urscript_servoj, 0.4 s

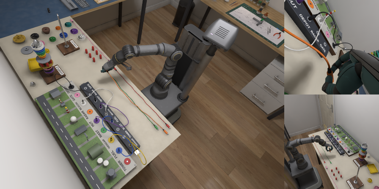R joints -2 -13 -24 97 -18 53 -13, 415 -209 100, -4 -36 -93, 98 -20 4, 2, tips 15 29 90, 16 49 92, 5 38 54. Torso joints 231. Base. Camera 805 411 987, -43 -33 -84, -75 65 13
servoj([-0.0393, -0.2247, -0.4214, 1.6882, -0.3090, 0.9211, -0.2292])
rq_move(249)
set_thumb([0.015, 0.029, 0.090])
set_index([0.016, 0.049, 0.092])
set_middle([0.005, 0.038, 0.054])
set_torso([0.231])
set_base([0.000, 0.000, 0.0000])

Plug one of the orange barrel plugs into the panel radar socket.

servoj([-0.0293, 0.0436, -0.5941, 1.3491, 0.2436, 1.0768, -0.3587])
rq_move(255)
set_thumb([0.016, 0.035, 0.087])
set_index([0.017, 0.043, 0.088])
set_middle([0.005, 0.038, 0.053])
set_base([0.000, 0.000, 0.0001])
